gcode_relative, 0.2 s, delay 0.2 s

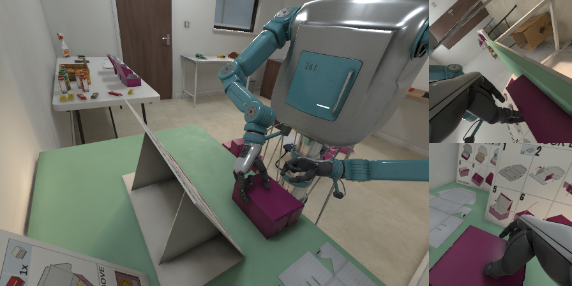R 443 91 75, -16 51 -84, 97 -6 -22, 44, tips 15 6 124, 15 86 126, 6 44 74. L 312 102 88, 99 -6 -10, 6 100 0, 8, tips 15 -31 124, 15 -63 126, 6 -43 74. Base. Camera 810 326 465, -55 -66 -51, -80 59 10

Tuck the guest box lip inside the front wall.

T1 G91 G1 X-0.3 Y-0.3 Z15.1 A0.0 B0.0 C0.0 S63.9
T1 M100 (thumb) 0.5 -5.9 0.1
T1 M100 (index) 0.0 3.8 0.0
T2 G91 G1 X-9.6 Y0.6 Z3.6 A0.0 B0.0 C0.0 S31.3
T2 M100 (thumb) -0.1 11.7 0.0
T2 M100 (index) 0.8 -11.3 0.0
